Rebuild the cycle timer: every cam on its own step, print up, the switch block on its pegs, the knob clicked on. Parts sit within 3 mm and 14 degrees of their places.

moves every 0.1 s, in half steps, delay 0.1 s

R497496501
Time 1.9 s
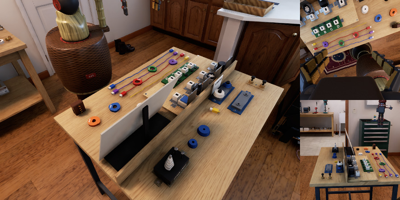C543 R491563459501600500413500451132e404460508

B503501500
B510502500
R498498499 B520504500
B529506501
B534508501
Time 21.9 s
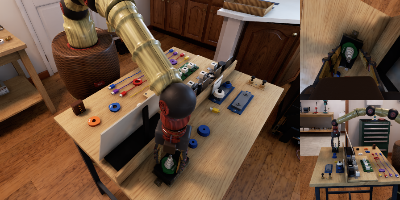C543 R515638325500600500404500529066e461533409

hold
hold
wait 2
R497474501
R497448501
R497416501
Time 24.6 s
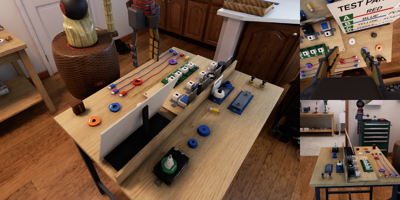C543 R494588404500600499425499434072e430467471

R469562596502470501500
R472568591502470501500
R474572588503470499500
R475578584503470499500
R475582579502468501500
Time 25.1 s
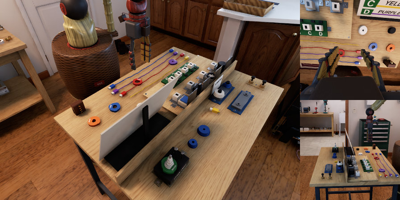C543 R487608428500600500447499415072e428467478

R476586573500468500500
R477590567501470498500
R480592557501472498500
R483590547503472499500
R487570534503478499500
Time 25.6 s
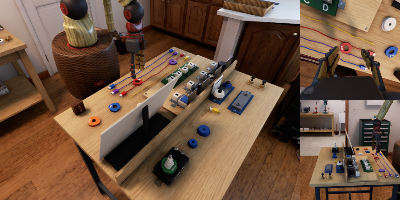C543 R483630444499600499470499405072e435472477

R492546521501486498500
R495520509
R496504504
hold
hold
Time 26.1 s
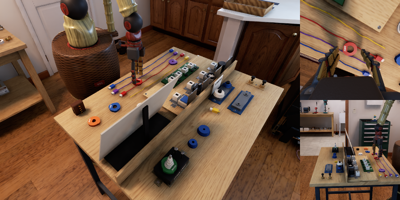C543 R481640448500600500479500402072e441477474

hold
hold
R498498499
hold
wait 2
R498508499500496500500
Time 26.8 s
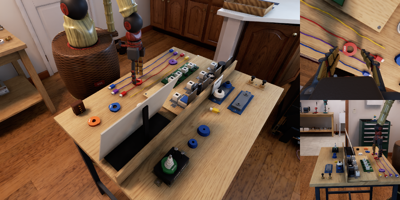C543 R482640448500600500478500402072e442477474

R498520499500494500500
R498524499500494500500
R498520499
R497510501
R497500501
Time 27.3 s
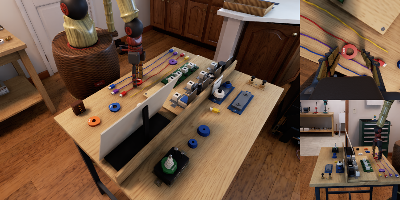C543 R482645447499600500482500402072e446481471

hold
hold
R497498501500500500468
hold
hold
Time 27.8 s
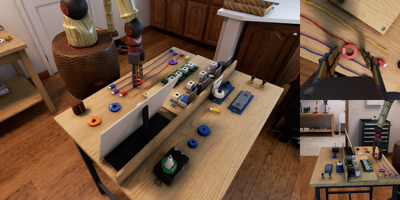C543 R482645447499600500482500402072e446481471

hold
hold
hold
hold
hold
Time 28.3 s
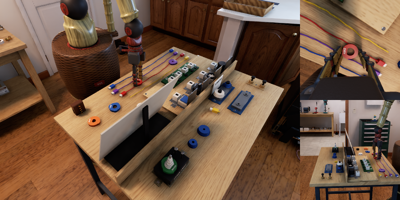C543 R482645447499600500482500402052e446481471

hold
hold
hold
hold
R498476499499504497500
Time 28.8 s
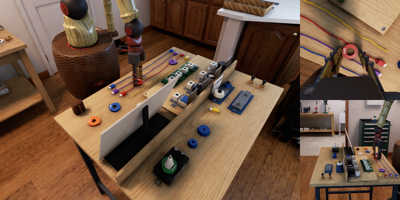C543 R482645447499600500482500402051e446481471

R499450497499510497500
R501422485500518500500
R506406470501528503500
R513398453502534501500
R516400438500536500500
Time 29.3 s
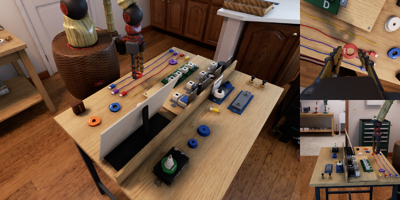C543 R483625441501600500463500407051e433471477

R518404429499536502500
R519410422499536502500
R522416417499536502500
R521420414499536502500
R523426411499536502500
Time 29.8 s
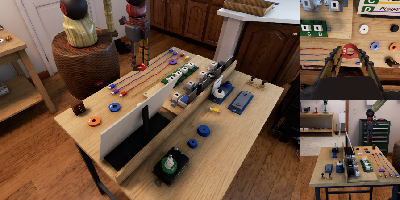C543 R489602420500600500434500424051e429467475

R523430406500536500500
R524434404498536499500
R525438403498536499500
R526442401497536501500
R525448398497536501500
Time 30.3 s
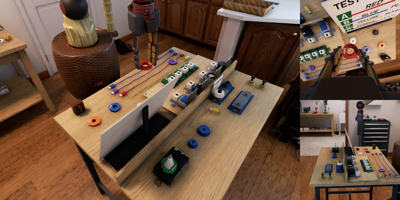C543 R496585394500600500413500451051e434469464

R526454396498536499500
R527460395498536499500
R528468391498536499500
R527478388498534499500
R527490388498534499500
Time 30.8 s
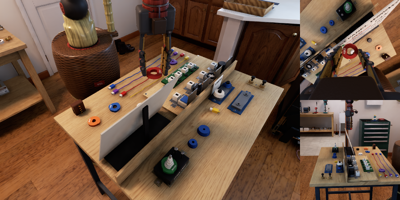C543 R505576364500600501402500482051e443479445

R527502390497536501500
R527520393497536501500
R527538399498536499500
R523562411496536498500
R519580422496534498500
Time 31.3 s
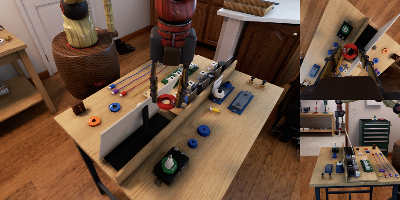C543 R512583336499600501401499516051e454502423

R512596441496534498500
R508604457498536499500
R506606476498534499500
R502602487498530499500
R499580497498524499500
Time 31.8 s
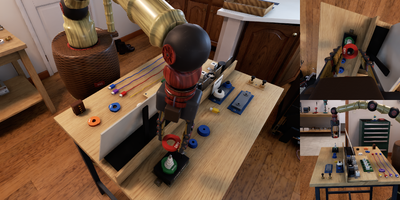C543 R515611324499600501411499546051e459523412

R498554504498514499500
R498524504498506499500
R498506504498502499500
hold
hold
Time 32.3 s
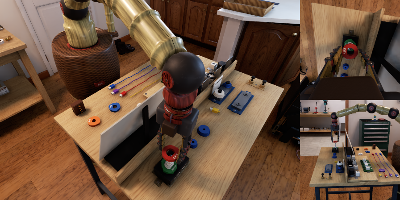C543 R515619324500600500415500553051e460525411

hold
hold
R494496504
hold
hold
R496496503
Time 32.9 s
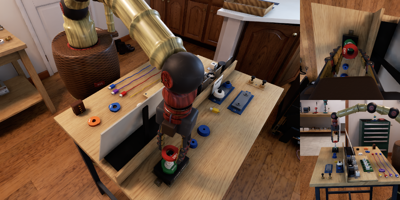C543 R515619325500600500415500552051e459525412

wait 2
R497500501
R498506499
R497514501
R496518503
R496522503
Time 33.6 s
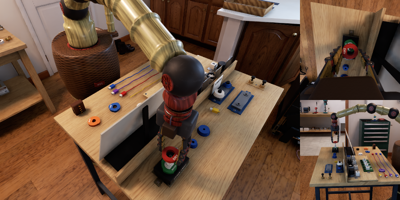C543 R515621324500600500415500552051e460527411

R496524503
R496526503
R497526501
R497522501
R496518503
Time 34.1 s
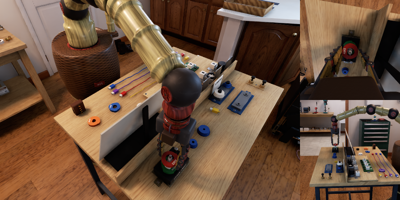C543 R515629324499600500415499552051e461531410

R496514503
R496512503
R496510503
R495510502
R496510503
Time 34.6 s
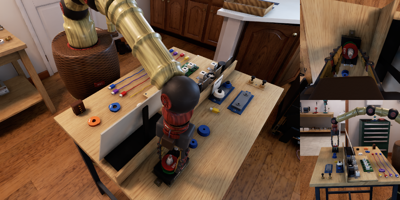C543 R516633324500600500415500552051e461532410

R496508503
hold
hold
R496496503
hold
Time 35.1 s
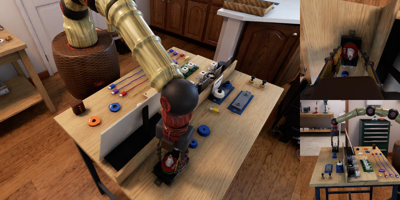C543 R516635324500600500415500552051e461533409

hold
hold
R496496503500500500514
hold
hold
hold
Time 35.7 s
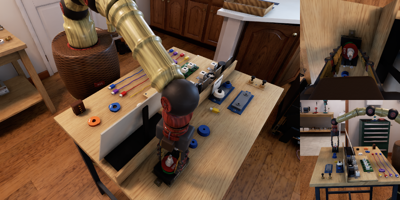C543 R515635324500600500415500553053e461533409

hold
hold
hold
hold
R497478501
R496454500500500500507
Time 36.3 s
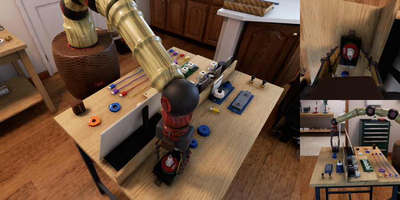C543 R516635324499600500415500552065e461533409

R496418500
R496394504500498500500
R495376506500494500500
R490376511500490500500
R485378517500488500500
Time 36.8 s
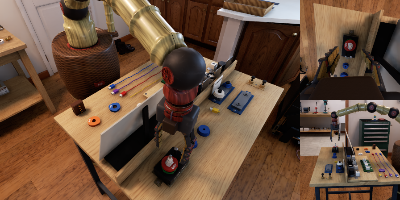C543 R515610325500600500413500550072e458519414

R478380525500488500500
R469386538503490499500
R459394551503490499500
R448408563502488501500
R439426577502488501500
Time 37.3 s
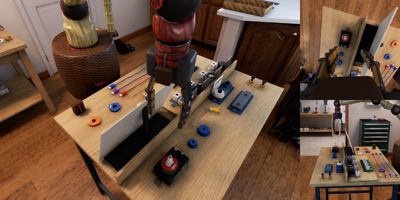C543 R508580334500600500409500540072e450496426

R431452588502490501500
R425476594502490501500
R424504596502488501500
R425524594502488501500
R430542590502490501500
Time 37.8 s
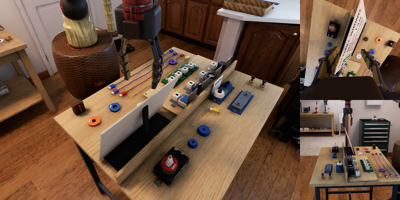C543 R492573356500600499405501531072e437478444

R432552586502490501500
R436564582502488501500
R441572577502488501500
R444580570502490501500
R447586565502490501500
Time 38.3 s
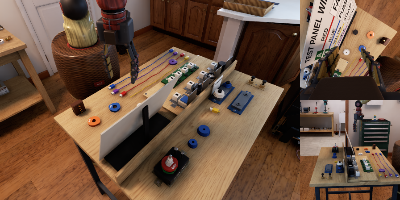C543 R473591381500600500402500520072e426470460

R451592561502488501500
R456596556500488500500
R461600550500488500500
R464604545500490500500
R470604537500490500500
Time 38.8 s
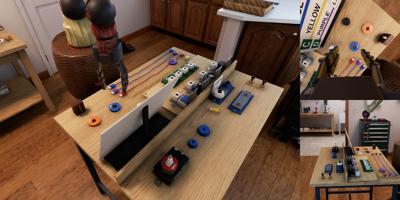C543 R462618395500600500400500509072e426474458

R476600530500490500500
R483578520500492500500
R488552514500494500500
R495522506
R496504504
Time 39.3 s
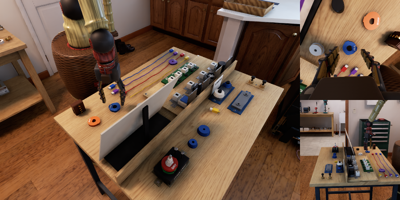C543 R457639401499600500400499502072e430482450

hold
hold
hold
hold
R498498499
R498498499
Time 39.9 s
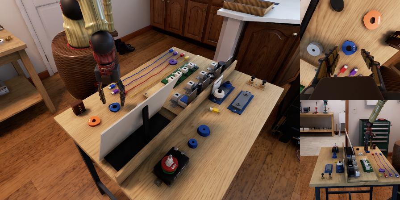C543 R457640401500600500400500502072e430482450

hold
hold
R499508497498496499500
R501518494498492499500
R500524496500492500500
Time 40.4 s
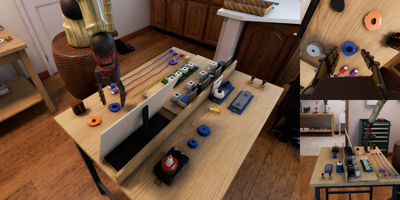C543 R458642400500600500400500499072e431483448

R499520497
R497512501500498500500
hold
hold
hold
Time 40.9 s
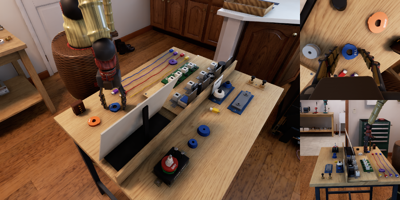C543 R458645400500600500400499497072e432485446

hold
R497498501500500500468
hold
hold
hold
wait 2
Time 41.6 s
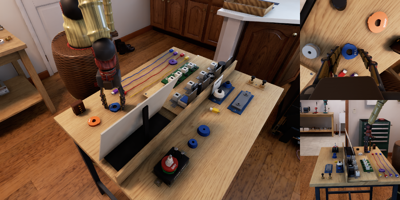C543 R458645400499600500400499497055e432485446

hold
hold
hold
hold
hold
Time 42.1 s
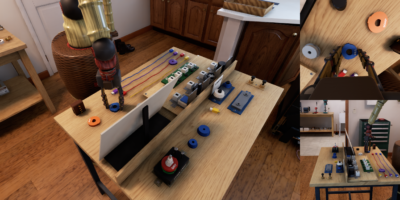C543 R458645400499600500400499497052e432485446

hold
R498474499501496498500
R499448497501488498500
R503418495500472500500
R508398488500460500500
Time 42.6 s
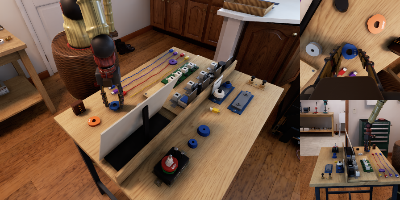C543 R458640400500600500400500493052e431482449

R515386479500452500500
R521386468502450501500
R529388456502448501500
R537394449503448499500
R542400443501450498500
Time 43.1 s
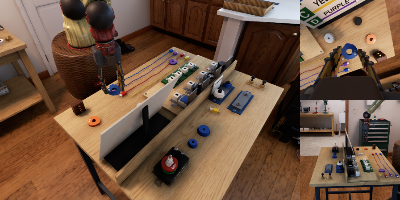C543 R464609392500600500415500447052e425471461

R545404438500450500500
R548410432500448500500
R552418428500448500500
R558428422498448499500
R560436416499450497500
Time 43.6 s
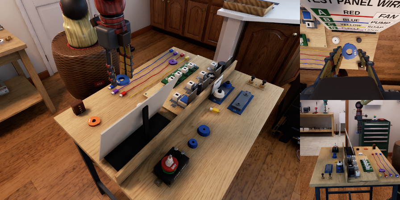C543 R477585374499600500449500414052e430472454

R563448411499450497500
R567458408498448499500
R568474406498448499500
R570490406499450497500
R568516406499450497500
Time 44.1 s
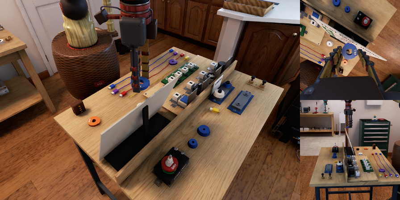C543 R495575350499600501494501400052e443486435

R563538411498448499500
R556564421498448499500
R547582434497450496500
R534600450497450496500
R524608465497448496500
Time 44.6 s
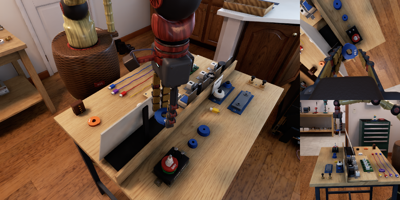C543 R511590328499600501540501408052e456513416

R514612480499450497500
R507606490498454499500
R500584496498466499500
R498558499498478499500
R497526501
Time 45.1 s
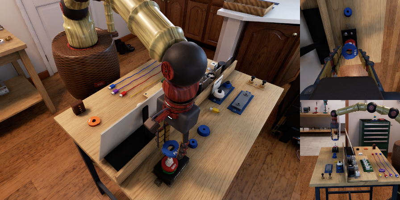C543 R515616323500600500572501431052e459526411

hold
R496498503
hold
hold
hold
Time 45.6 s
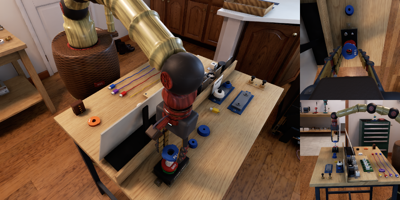C543 R515618323500600500574500433052e459527411

hold
R496496504
hold
R496496504
hold
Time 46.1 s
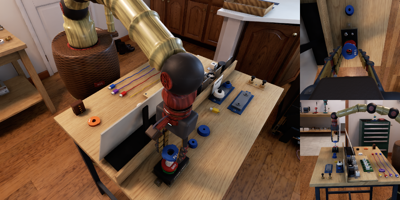C543 R515619324500600500574500432052e459526411

hold
R496500498
R496506498501498498500
R498514499
R497520501
R496522503
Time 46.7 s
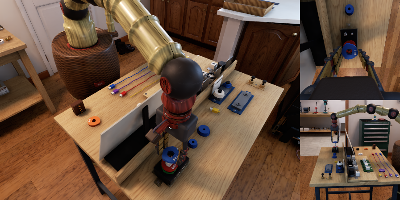C543 R515622323500600501574500433052e460529410

R496524503
R496524503
R496522503
R496516503
R496512503
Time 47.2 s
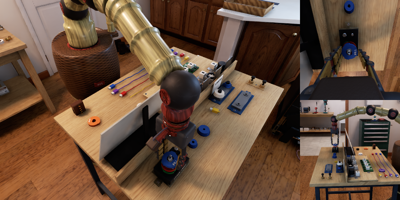C543 R515629323500600500574500433052e460532409

R496508503
R497508501
R497510501
R497508501
R497504501
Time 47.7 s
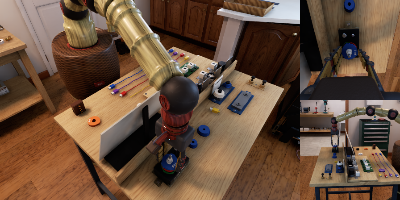C543 R515632323500600501574500433052e460533409

hold
hold
R497498501
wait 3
R497498501500500500514
hold
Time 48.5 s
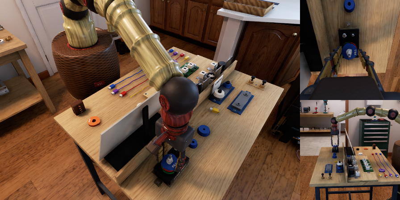C543 R515632323500600501574500433052e460534409

hold
hold
hold
hold
hold
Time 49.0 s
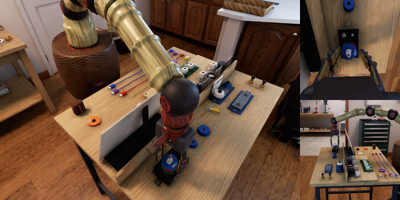C543 R515632323500600501574500433066e460534409

R496494504
hold
hold
R496478503
R497454501500502500506
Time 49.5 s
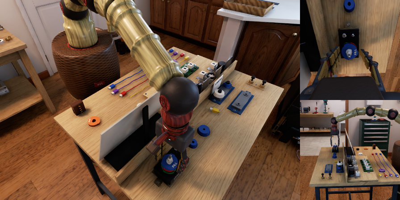C543 R515632323500600501574500433066e460533409

R496420500498506499500
R494400504500514500500
R493384505500532500500
R488384510500546500500
R479384514500552500500
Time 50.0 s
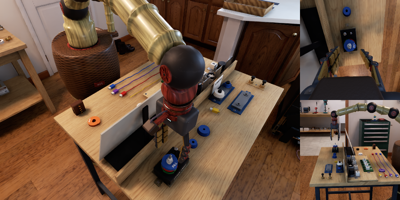C543 R514608323500600500562500421072e458520413

R469386520502552501500
R458392530502552501500
R444404539502552501500
R429420551502552501500
R418440559500552500500
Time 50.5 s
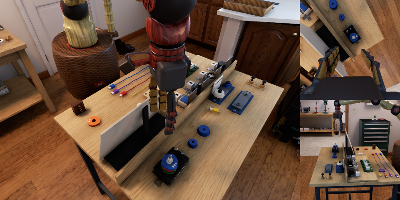C543 R504581331501600500517500401072e448498423

R410466567499552502500
R405490568501554503500
R407514567504552502500
R408530566502552501500
R412544563502552501500
